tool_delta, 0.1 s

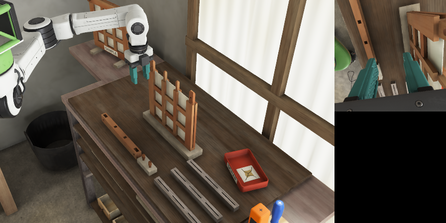R -106 846 1212, 0 100 1, 82 -1 58, 42. Base. Camera 1980, 0 64 77, 100 0 0

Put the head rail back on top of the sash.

R518474545501499500500 B500500500
